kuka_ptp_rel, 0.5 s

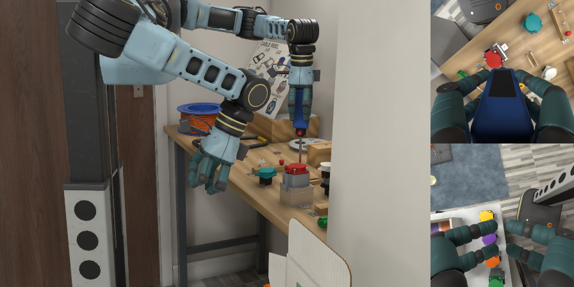R joints 40 97 -70 134 -95 88 116, 202 -375 196, -43 -10 -90, -23 97 0, 9, tips 19 -13 109, 19 12 109, -19 13 109, -19 -13 109. L joints 78 34 -85 105 -101 91 148, 442 90 247, 1 1 -100, 20 98 1, 32, tips 19 25 130, 19 -24 130, -19 -25 130, -19 26 131. Torso joints 829. Base. Camera 293 -1351 575, -6 96 -28, 100 6 -1

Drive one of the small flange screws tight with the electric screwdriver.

R: PTP_REL {A1 -0.02, A2 0.06, A3 -0.03, A4 -0.02, A5 -0.01, A6 -0.07, A7 -0.07}
L: PTP_REL {A1 0.48, A2 -2.42, A3 -0.13, A4 -3.33, A5 1.29, A6 1.62, A7 -0.73}
L: GRIP(17.4)
L: SET_middle({middle_x 0.0, middle_y 0.0, middle_z -0.9})
